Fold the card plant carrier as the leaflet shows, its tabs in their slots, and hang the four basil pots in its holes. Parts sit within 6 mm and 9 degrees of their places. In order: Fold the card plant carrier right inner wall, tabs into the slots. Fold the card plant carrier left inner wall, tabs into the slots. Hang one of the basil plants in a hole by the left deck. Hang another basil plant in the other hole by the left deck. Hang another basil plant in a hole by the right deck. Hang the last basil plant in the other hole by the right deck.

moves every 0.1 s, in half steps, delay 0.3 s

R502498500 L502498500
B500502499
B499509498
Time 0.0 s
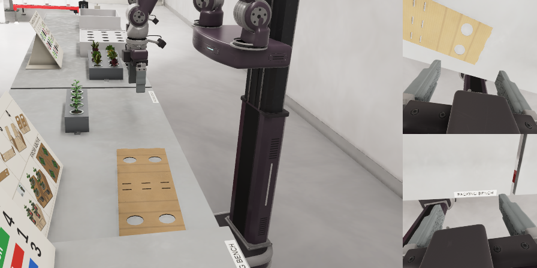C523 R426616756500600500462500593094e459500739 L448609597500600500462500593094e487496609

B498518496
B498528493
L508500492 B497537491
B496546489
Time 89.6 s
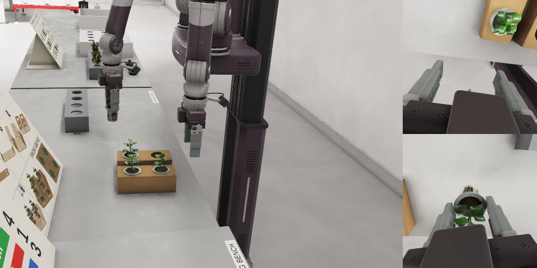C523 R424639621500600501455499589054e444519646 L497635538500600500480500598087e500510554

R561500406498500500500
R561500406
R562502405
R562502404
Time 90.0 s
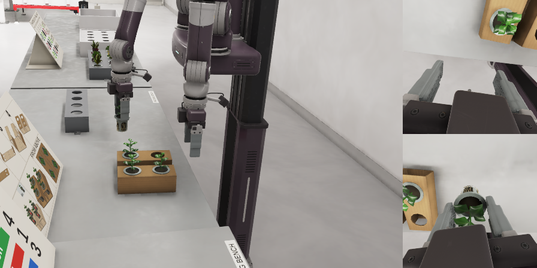C523 R436639601500600501455499589054e454523635 L497635538500600500480500598087e500510555

R565500407
R562498414
R542498446
R517500479
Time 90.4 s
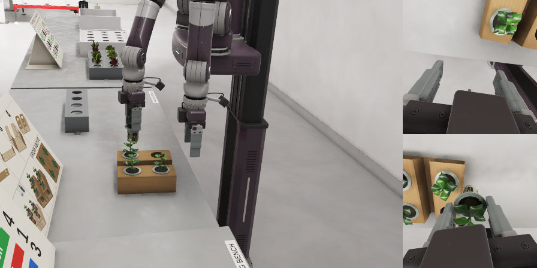C523 R449640581500600501455499589054e463530626 L497635538500600500480500598087e500510555

hold
hold
hold
hold
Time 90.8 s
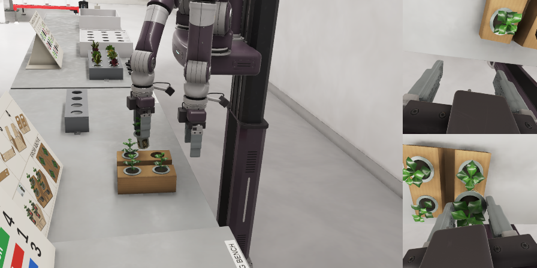C523 R456640572500600501455499589054e469536621 L497635538499600500480500598087e500510555

B496500500
B484500500
B471500499
B465500499
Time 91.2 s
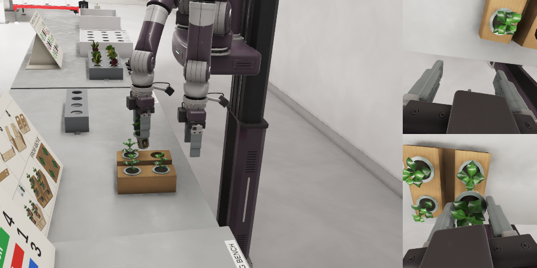C523 R456640572500600500455500589054e469536621 L497635538500600500480500598087e500510555

B471500499
hold
hold
hold
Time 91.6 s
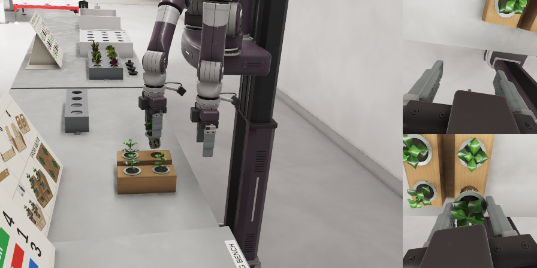C523 R468640574500600500455500589054e479535623 L509635540499600500480500598087e510510557

hold
R505496503
hold
hold
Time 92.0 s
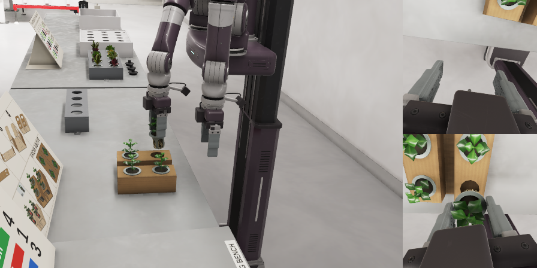C523 R467640574500600500455500590054e482536624 L509635540500600500481500598087e512510557

hold
hold
hold
R500504502
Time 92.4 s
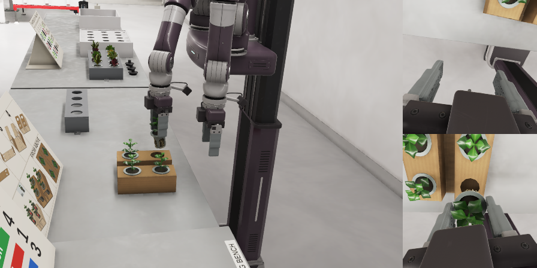C523 R469640574500600500455500589054e482535624 L510635541499600500480500598087e513510557

R503536503
R503568505
R501576506
R500562502
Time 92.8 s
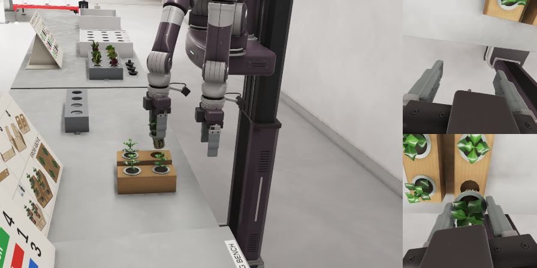C523 R468641574500600500455500589054e482536624 L509635541500600500480500598087e513510557

R501550504
R500532502498500500497
R500518502
R500510502
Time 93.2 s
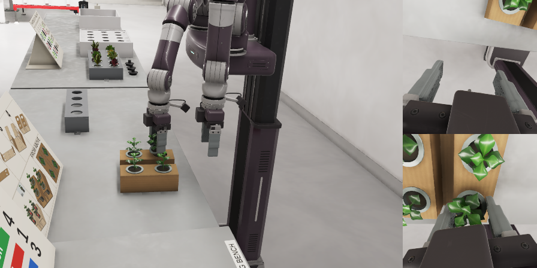C523 R469654575500600501455499589053e482548623 L510635541500600500480500598087e513510557

R500506502
R500504502500500500515
hold
hold
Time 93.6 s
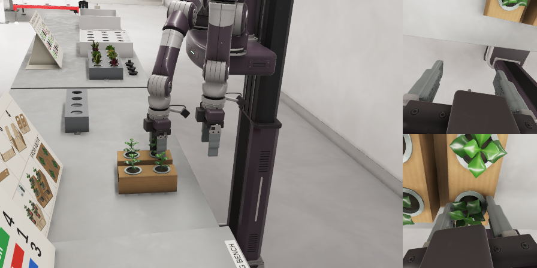C523 R469659575500600500455500589053e482553623 L510635541499600500480500598087e513510557

hold
R500492502
R500462502
R500430502
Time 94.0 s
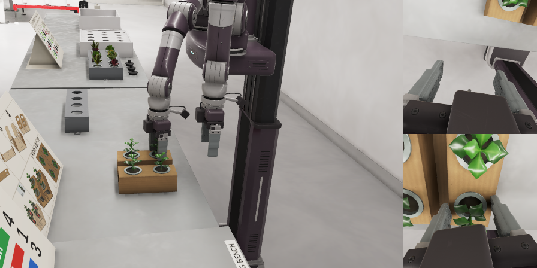C523 R469660575500600500455500589068e482553623 L510635541500600500480500598087e513510557

R500414502
R500412506
R496412516
R492416527
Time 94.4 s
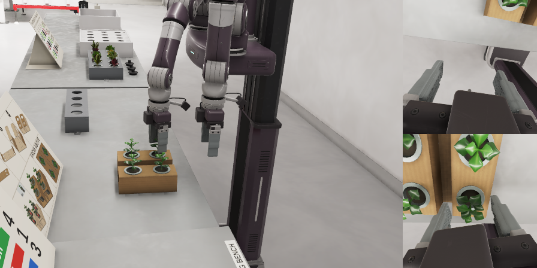C523 R469650575500600499455500589068e482546623 L510635541500600500480500598087e513510557

R487416538
R487426547
R490450534
hold
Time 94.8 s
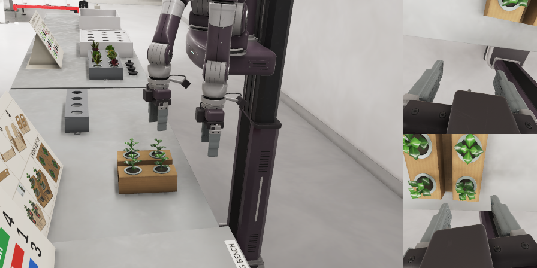C523 R468635577500600499455501589068e482529626 L510635541500600500480500598087e513510557

hold
hold
hold
hold
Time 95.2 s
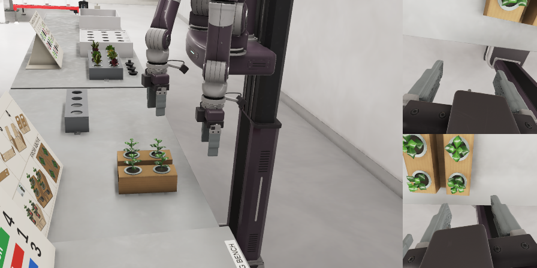C523 R466625583500600499455500589068e481519631 L510635541500600500480500598087e513510557

hold
hold
hold
hold
